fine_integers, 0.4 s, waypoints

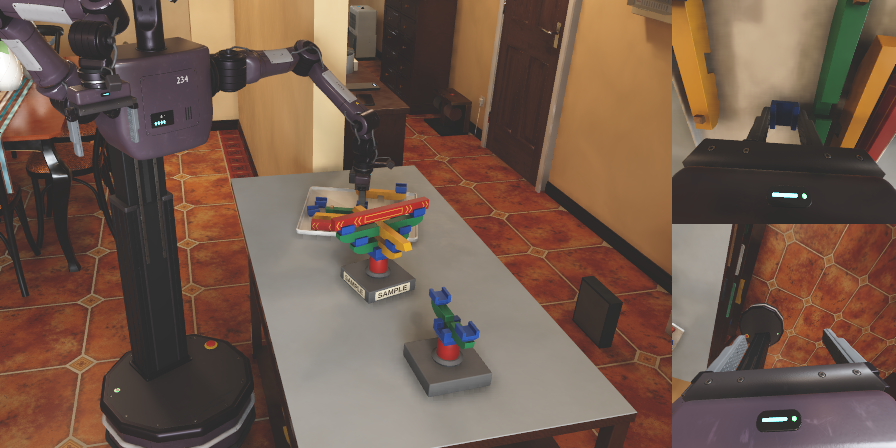R 410 -305 496, 0 1 -100, 0 -100 -1, 110. L 279 590 32, 0 0 -100, 66 -75 0, 37. Base. Camera 1642 -834 977, -64 61 -46, 68 73 2
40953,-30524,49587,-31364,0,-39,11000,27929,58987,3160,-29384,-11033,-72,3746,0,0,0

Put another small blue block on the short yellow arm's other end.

40993,-30490,49629,-31406,4,16,11000,25737,61035,7160,-29472,-10849,6,2762,52,-28,0
